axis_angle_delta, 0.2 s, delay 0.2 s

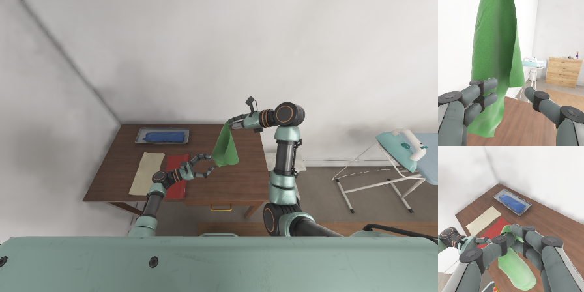R 548 -54 1247, 42 68 -60, 75 -63 -20, 0, tips 0 -3 145, 12 7 148, -12 6 146. L 469 42 1057, 39 -92 1, -92 -39 0, 38, tips 0 28 145, 12 -27 146, -12 -27 146. Base. Head 0 55. Camera 125 -5 1693, 57 0 -82, 0 -100 0

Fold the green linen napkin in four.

right position: 0.0 0.0 0.0; thumb: 0.0 1.2 -0.6; index: 0.0 -1.3 -0.6; middle: 0.0 -0.9 -0.4
left position: 0.6 -0.6 -0.3; rotation: 0.17 0.11 -0.98 2.4; gripper: 3.7; thumb: 0.0 0.0 0.0; index: 0.0 0.0 0.0; middle: 0.0 0.0 0.0
base: 0.0 0.0 0.0
head: 0.1 0.0
